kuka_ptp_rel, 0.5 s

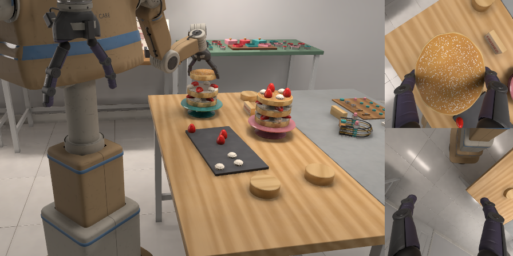R joints 128 32 -109 107 -84 31 71, 365 -248 1301, 0 0 -100, 0 100 0, 126, tips 0 -74 146, 0 74 147. L joints -8 22 87 92 39 -93 74, -62 749 1052, -11 37 -92, 95 30 1, 126, tips 0 73 146, 0 -69 148. Torso joints 733. Base. Camera 941 -661 1522, -55 73 -40, 79 61 3

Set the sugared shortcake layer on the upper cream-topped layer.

R: PTP_REL {A1 0.02, A2 0.02, A3 0.03, A4 0.07, A5 0.00, A6 0.00, A7 0.06}
L: PTP_REL {A1 3.19, A2 -0.07, A3 3.11, A4 -3.82, A5 -1.85, A6 4.86, A7 -2.42}
L: GRIP(110.9)
